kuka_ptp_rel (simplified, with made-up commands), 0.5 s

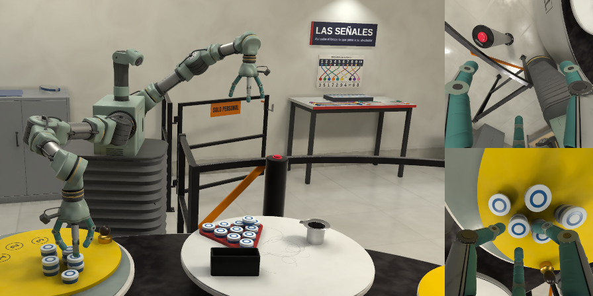R joints 72 126 -89 79 -105 95 -5, 20 -756 176, 0 0 -100, -31 95 0, 53, tips 0 -35 147, 30 17 147, -30 17 147. L joints 131 5 -117 39 -101 139 -112, 559 102 500, 0 0 -100, 0 -100 0, 142, tips 0 82 147, 71 -41 147, -71 -41 147. Torso joints 336. Base. Camera 394 -2067 837, 3 97 -26, 100 -2 4

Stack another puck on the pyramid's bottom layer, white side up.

R: PTP_REL {A1 1.89, A2 -0.59, A3 -2.92, A4 -0.28, A5 0.09, A6 -2.10, A7 0.83}
R: GRIP(52.8)
